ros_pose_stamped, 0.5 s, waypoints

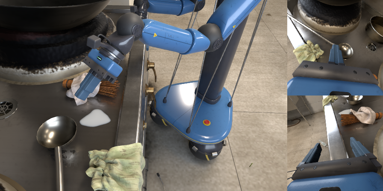R 404 -149 837, 66 56 -50, 65 -76 0, 94. L 792 81 962, 81 2 -58, 2 -100 0, 0. Camera 944 500 1379, -47 -52 -71, -74 67 0
right_pose: {position: {x: 0.4041, y: -0.1489, z: 0.8371}, orientation: {x: -0.812, y: -0.301, z: -0.468, w: 0.173}}
right_gripper: {position: 0.0940}
left_pose: {position: {x: 0.7916, y: 0.0812, z: 0.9623}, orientation: {x: -0.889, y: -0.007, z: -0.458, w: 0.005}}
left_gripper: {position: 0.0000}

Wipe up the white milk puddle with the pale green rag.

right_pose: {position: {x: 0.4041, y: -0.1487, z: 0.8371}, orientation: {x: -0.812, y: -0.301, z: -0.469, w: 0.173}}
left_pose: {position: {x: 0.7915, y: 0.0988, z: 0.9454}, orientation: {x: -0.895, y: -0.019, z: -0.446, w: 0.010}}
left_gripper: {position: 0.0390}
